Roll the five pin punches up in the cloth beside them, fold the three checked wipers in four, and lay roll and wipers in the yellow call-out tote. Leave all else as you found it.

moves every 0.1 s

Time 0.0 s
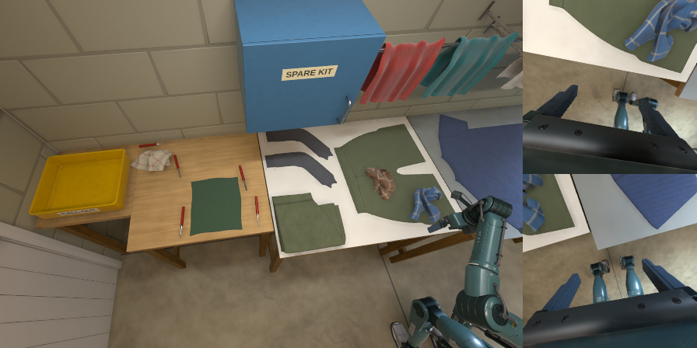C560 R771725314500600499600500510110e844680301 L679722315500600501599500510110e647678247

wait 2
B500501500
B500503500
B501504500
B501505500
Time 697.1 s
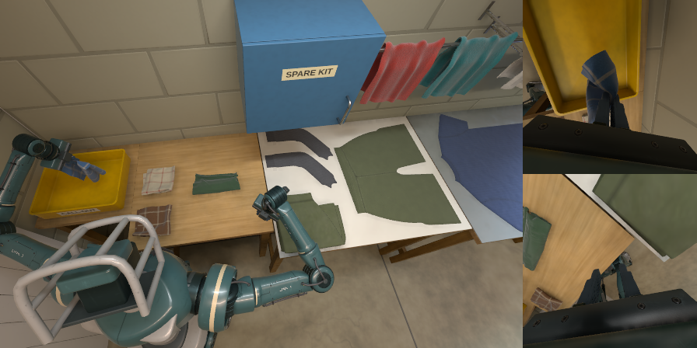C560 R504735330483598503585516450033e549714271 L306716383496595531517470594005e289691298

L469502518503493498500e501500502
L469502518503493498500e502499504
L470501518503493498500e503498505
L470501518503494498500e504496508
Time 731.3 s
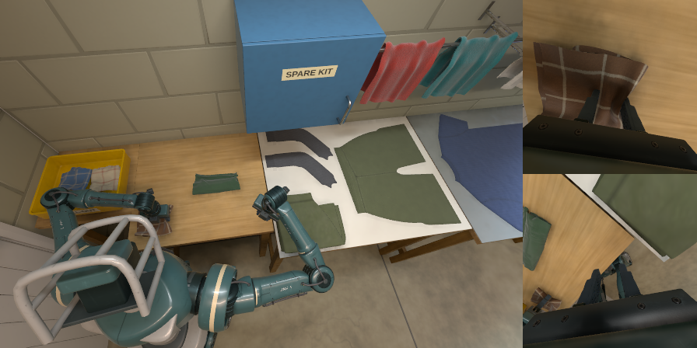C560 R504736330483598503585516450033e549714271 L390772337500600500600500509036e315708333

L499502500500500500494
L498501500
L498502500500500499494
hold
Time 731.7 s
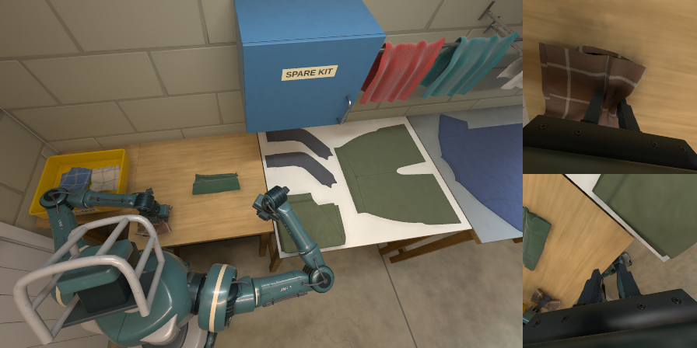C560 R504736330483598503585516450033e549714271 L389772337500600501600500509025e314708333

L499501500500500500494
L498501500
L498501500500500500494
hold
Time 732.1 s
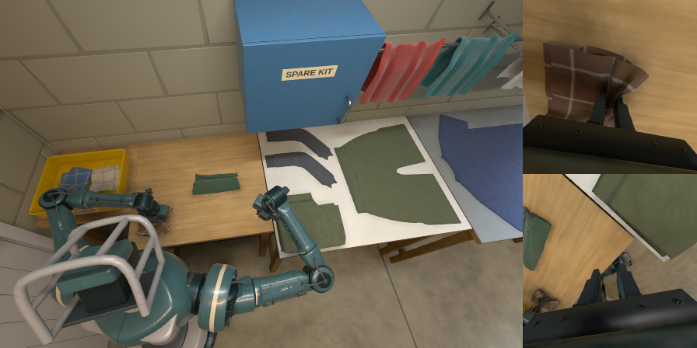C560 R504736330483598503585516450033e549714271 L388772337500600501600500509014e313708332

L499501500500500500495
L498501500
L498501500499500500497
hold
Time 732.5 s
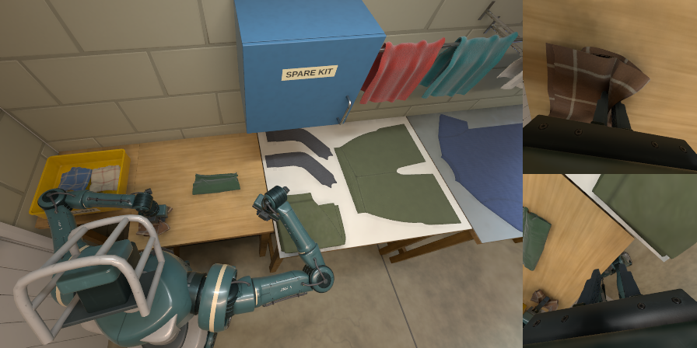C560 R504735330483598503585516450033e549714271 L388772337500600500600500509008e313708332

L498502500
hold
hold
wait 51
L498497500
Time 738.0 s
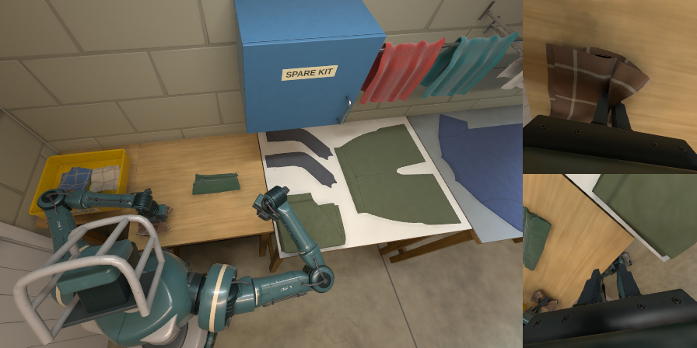C560 R504736330483598503585516450033e549714271 L388772337500600500600500508008e313708332

L498493500
L498490500
L498489499
L495486500
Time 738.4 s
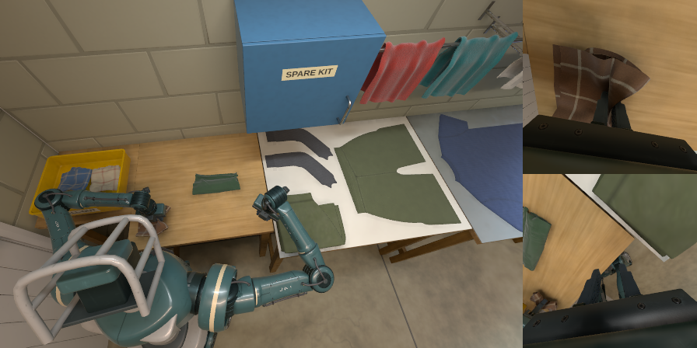C560 R504736330483598503585516450033e549714271 L387768337500600500600500509008e312706331

L492482500
L491481500e490488493
L491481500e492489492
L489482499e489490490
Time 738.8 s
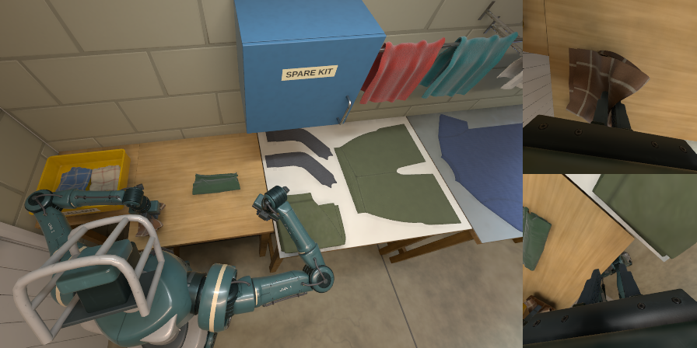C560 R504735330483598503585516450033e549714271 L383759337500600500600500509008e308702328

L487484499500500500500
L487484500
L487484500
L487484500
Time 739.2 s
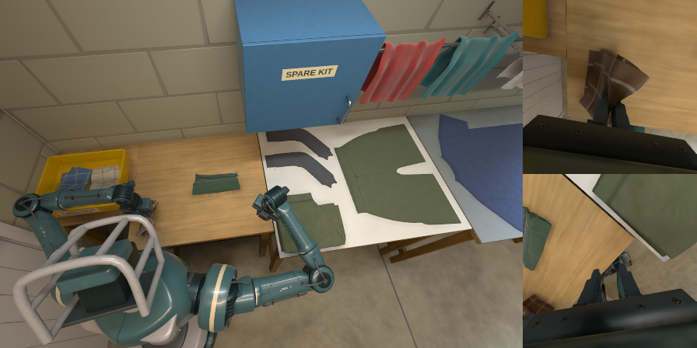C560 R504736330483598503585516450033e549714271 L377752337500600500600500509008e303699323

L488486499
L492491499
hold
hold
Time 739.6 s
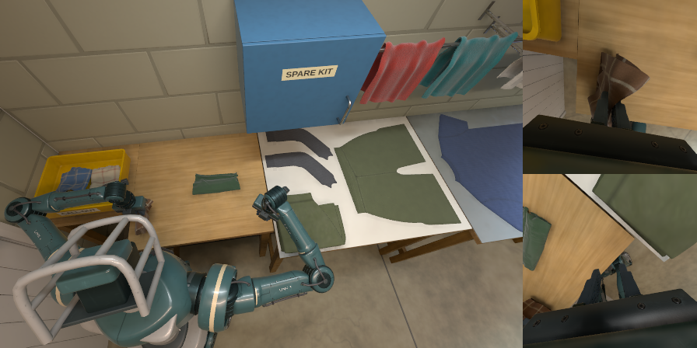C560 R504735330483598503585516450033e549714271 L374748337500600500600500509008e300698320

hold
hold
hold
hold
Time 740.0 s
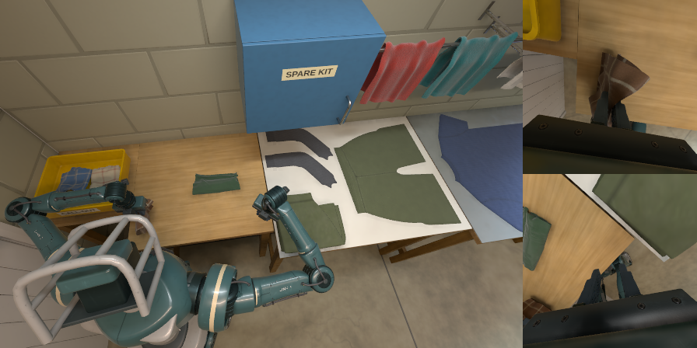C560 R504735330483598503585516450033e549714271 L374748337500600500600500509008e300698320

hold
hold
hold
L500491500
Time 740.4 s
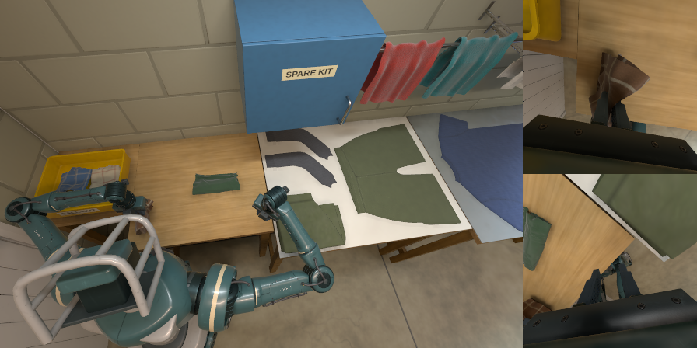C560 R504736330483598503585516450033e549714271 L374748337500600500600500509008e300698320

L500483501
L498478502501502500500
L496477502501504500500
L493475504501508501500
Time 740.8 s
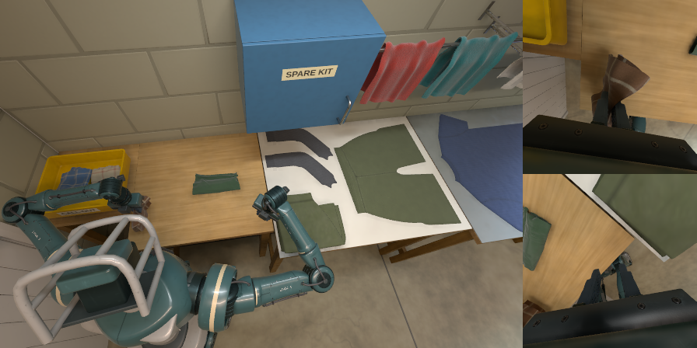C560 R504736330483598503585516450033e549714271 L373739337500600501600500506008e300695319

L491475506501512501500
L488474509502513501500
L485474511502513501500
L482476513502514501500
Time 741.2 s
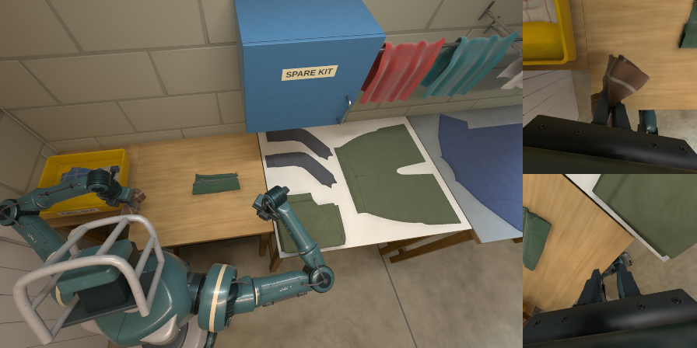C560 R504736330483598503585516450033e549714271 L368728341499600504599501487008e299692317

L479477516502514501500
L477479518502514501500
L476483520502514502500
L474487523502514502500e495497491
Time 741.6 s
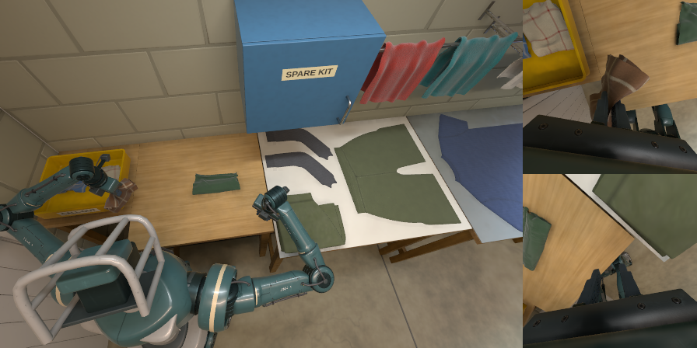C560 R504735330483598503585516450033e549714271 L358719349499600507594503466008e296692313

L473490525502514502500e495499492
L472494526502514502500
L472497527502514502500
L472499529502514502500
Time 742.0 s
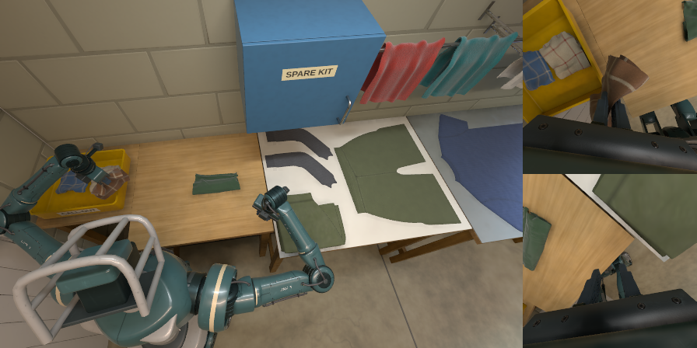C560 R504736330483598503585516450033e549714271 L346716361499599511585507447008e294693310

L472501530502514502500
L472502530503513502500
L472502531503513502500
L474501531502514502500
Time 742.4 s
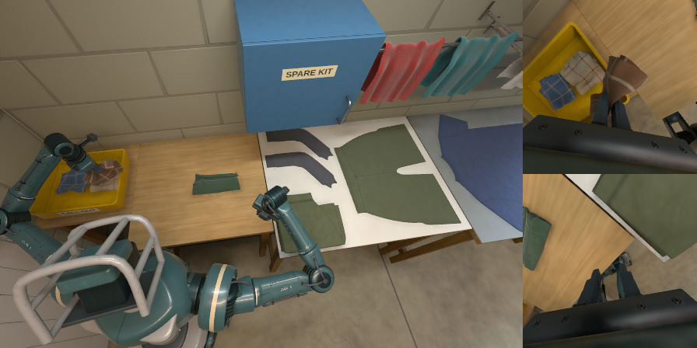C560 R504735330483598503585516450033e549714271 L333716374498599514572511432008e294694310

L475500531502514503500
L475499530503514503500
L476500530503514503500
L478501528503514503500e506495508
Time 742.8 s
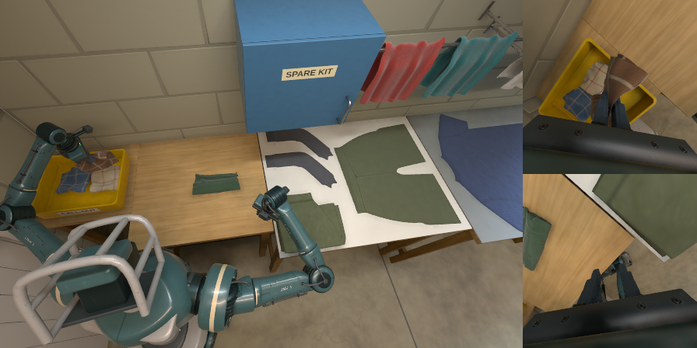C560 R504735330483598503585516450033e549714271 L322716387498598518556516419008e297694314

L478502528503514503500
L480502527503514503500
L481505525502514504500
L483507523502514504500
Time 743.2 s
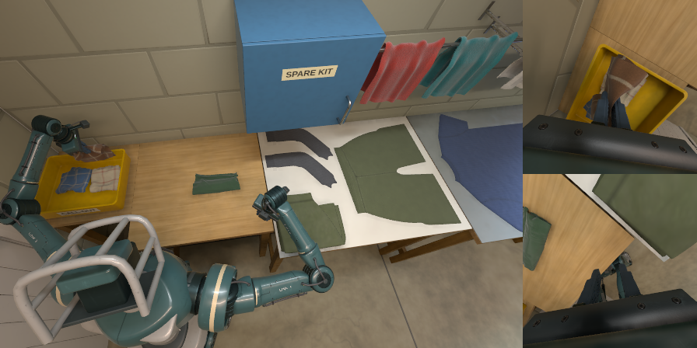C560 R504735330483598503585516450033e549714271 L313718399497598521537520409007e300692319

L484508522503514504500
L486509520503513504500
L488511518502512503500
L489512516502509502500
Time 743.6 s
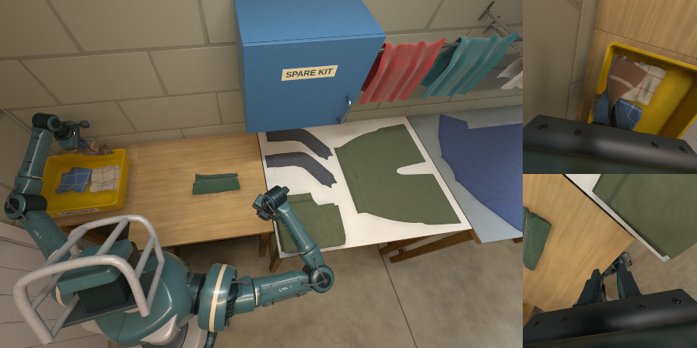C560 R504735330483598503585516450033e549714271 L306722407497597524518525405007e303693323

L491510513501505501500
L494506507
hold
L500500500501500501500
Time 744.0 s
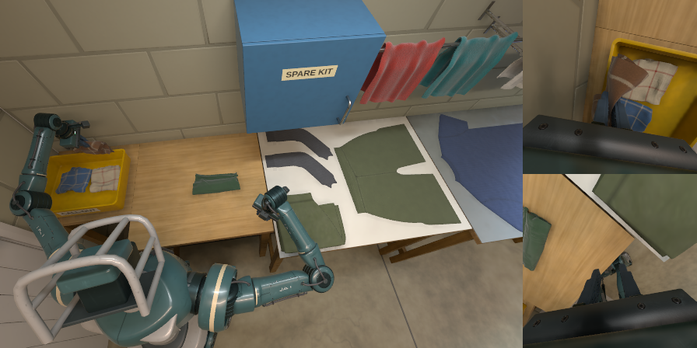C560 R504736330483598503585516450033e549714271 L303725411497597525513525404007e305693325

hold
hold
hold
hold
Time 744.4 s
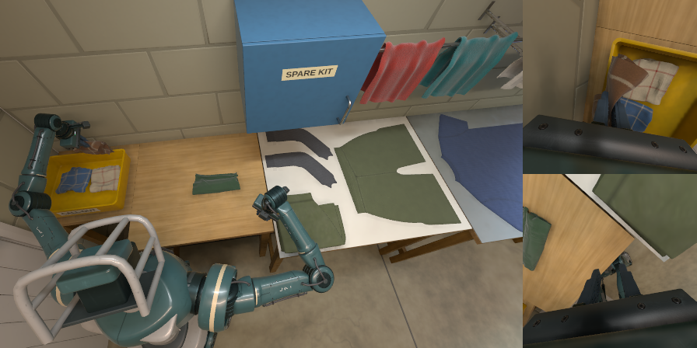C560 R504736330483598503585516450033e549714271 L303725411496597526513526404007e305693324

hold
hold
hold
hold
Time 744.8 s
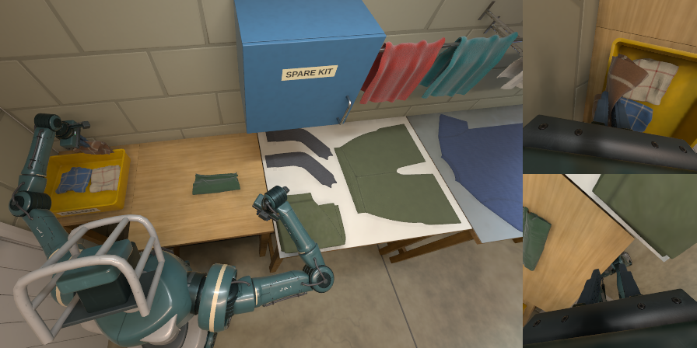C560 R504736330483598503585516450033e549714271 L303725411496597526513526404007e305693324

hold
hold
hold
L501514504
